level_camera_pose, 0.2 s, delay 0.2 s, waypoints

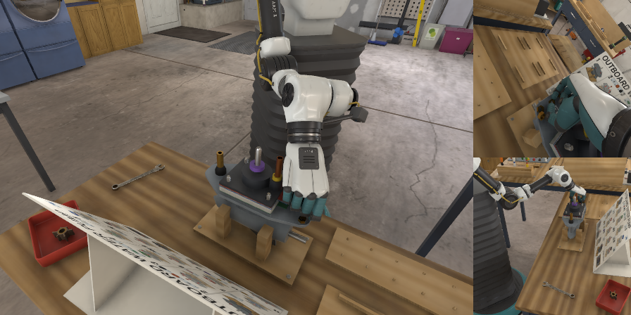R 141 396 347, 0 100 0, -1 0 -100, 2, tips 18 34 106, 18 58 107, 7 43 68, -10 40 61, -21 39 55. Base. Camera 562, 1 61 79, 100 -1 0
R535599337500600500499500400002t500500500i500500500m500500500r500500500l500500500 B500500500

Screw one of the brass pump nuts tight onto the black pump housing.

R535599337500600500499500400000t500502499i500497499m500500498r500501498l501500500
